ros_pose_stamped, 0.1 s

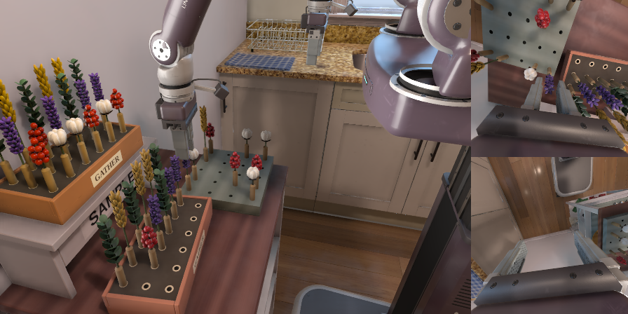R 285 -300 248, 0 0 -100, 0 100 0, 94. L 499 154 144, -1 0 -100, -19 98 0, 29. Base. Camera 196 694 511, 27 -80 -54, -95 -32 -1
right_pose: {position: {x: 0.2845, y: -0.3004, z: 0.2475}, orientation: {x: 0.000, y: -1.000, z: -0.001, w: 0.001}}
right_gripper: {position: 0.0940}
left_pose: {position: {x: 0.4991, y: 0.1542, z: 0.1439}, orientation: {x: 0.093, y: -0.996, z: 0.001, w: 0.005}}
left_gripper: {position: 0.0294}
base: {forward: 0.0000, left: 0.0000, turn_left: 0.000}

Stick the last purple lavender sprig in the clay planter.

right_pose: {position: {x: 0.2847, y: -0.3004, z: 0.2474}, orientation: {x: 0.000, y: -1.000, z: 0.000, w: 0.000}}
left_pose: {position: {x: 0.4992, y: 0.1539, z: 0.1439}, orientation: {x: 0.093, y: -0.996, z: 0.001, w: 0.005}}
left_gripper: {position: 0.0104}
base: {forward: -0.0002, left: 0.0002, turn_left: 0.000}
